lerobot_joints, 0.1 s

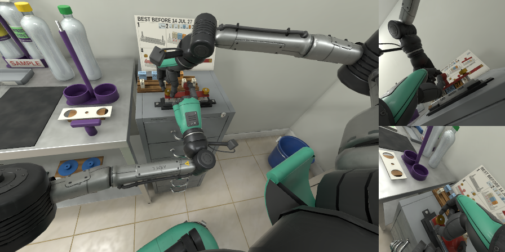R joints 124 69 -111 121 69 -59 49, 524 -212 923, 1 0 -100, 98 19 1, 16, tips 14 25 124, 17 67 126, 6 45 70, -10 41 63, -21 41 56. L joints 76 -12 -106 86 -35 -90 103, 474 -256 895, 86 -25 -45, -44 10 -89, 0, tips 32 -78 94, 29 -110 121, 6 -40 64, -10 -37 59, -22 -38 55. Torso joints 183. Base. Head -31 40. Camera 157 -43 1223, 51 -40 -76, -50 -86 10
{"right_j1.pos": 123.8, "right_j2.pos": 68.6, "right_j3.pos": -110.5, "right_j4.pos": 121.3, "right_j5.pos": 69.4, "right_j6.pos": -58.9, "right_j7.pos": 48.9, "right_grip.pos": 17, "right_thumb_x.pos": 14.0, "right_thumb_y.pos": 24.6, "right_thumb_z.pos": 124.5, "right_index_x.pos": 17.1, "right_index_y.pos": 67.0, "right_index_z.pos": 125.8, "right_middle_x.pos": 6.4, "right_middle_y.pos": 45.0, "right_middle_z.pos": 70.0, "right_ring_x.pos": -10.1, "right_ring_y.pos": 40.8, "right_ring_z.pos": 62.7, "right_little_x.pos": -21.3, "right_little_y.pos": 40.8, "right_little_z.pos": 55.8, "left_j1.pos": 75.7, "left_j2.pos": -11.6, "left_j3.pos": -106.1, "left_j4.pos": 86.0, "left_j5.pos": -35.3, "left_j6.pos": -90.4, "left_j7.pos": 102.6, "left_grip.pos": 0, "left_thumb_x.pos": 32.4, "left_thumb_y.pos": -78.4, "left_thumb_z.pos": 94.2, "left_index_x.pos": 28.8, "left_index_y.pos": -110.1, "left_index_z.pos": 121.5, "left_middle_x.pos": 5.7, "left_middle_y.pos": -40.1, "left_middle_z.pos": 63.7, "left_ring_x.pos": -10.0, "left_ring_y.pos": -37.5, "left_ring_z.pos": 59.2, "left_little_x.pos": -21.8, "left_little_y.pos": -37.6, "left_little_z.pos": 54.8, "t1.pos": 182.9, "forward.pos": 0.0, "left.pos": 0.0, "turn_left.pos": 0.0, "pan.pos": -31.0, "tilt.pos": 40.0}

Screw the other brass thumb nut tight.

{"right_j1.pos": 123.8, "right_j2.pos": 68.5, "right_j3.pos": -110.5, "right_j4.pos": 121.1, "right_j5.pos": 69.6, "right_j6.pos": -58.8, "right_j7.pos": 48.8, "right_grip.pos": 9, "right_thumb_x.pos": -1.4, "right_thumb_y.pos": 31.3, "right_thumb_z.pos": 124.5, "right_index_x.pos": 30.5, "right_index_y.pos": 60.8, "right_index_z.pos": 125.8, "right_middle_x.pos": 6.3, "right_middle_y.pos": 45.0, "right_middle_z.pos": 69.6, "right_ring_x.pos": -10.1, "right_ring_y.pos": 40.8, "right_ring_z.pos": 63.0, "right_little_x.pos": -21.2, "right_little_y.pos": 40.9, "right_little_z.pos": 55.3, "left_j1.pos": 75.5, "left_j2.pos": -11.6, "left_j3.pos": -106.2, "left_j4.pos": 85.6, "left_j5.pos": -34.3, "left_j6.pos": -89.8, "left_j7.pos": 102.3, "left_grip.pos": 0, "left_thumb_x.pos": 32.4, "left_thumb_y.pos": -78.4, "left_thumb_z.pos": 94.0, "left_index_x.pos": 26.4, "left_index_y.pos": -85.0, "left_index_z.pos": 127.0, "left_middle_x.pos": 5.7, "left_middle_y.pos": -40.2, "left_middle_z.pos": 64.0, "left_ring_x.pos": -10.1, "left_ring_y.pos": -37.3, "left_ring_z.pos": 59.2, "left_little_x.pos": -21.9, "left_little_y.pos": -37.4, "left_little_z.pos": 55.6, "t1.pos": 182.5, "forward.pos": 0.0, "left.pos": 0.0, "turn_left.pos": 0.0, "pan.pos": -30.9, "tilt.pos": 39.9}
